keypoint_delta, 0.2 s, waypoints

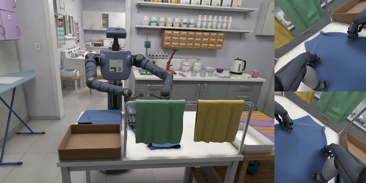R 5 590 1099, 14 99 2, 19 -1 -98, 65, tips 15 7 124, 21 87 125, 4 87 125, -12 87 122, -28 90 109. L 190 590 1121, -14 99 -2, -4 1 100, 65, tips 15 -7 124, 21 -87 125, 4 -87 125, -13 -87 121, -28 -90 109. Base. Camera 614, 1 31 95, 100 -4 0

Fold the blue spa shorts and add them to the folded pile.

R500503500501501496500501504t500500500i500500500m500500500r500499501l500500500 L500505500499499504499499495t500500500i500500499m500500500r500500500l500500500 B500500500
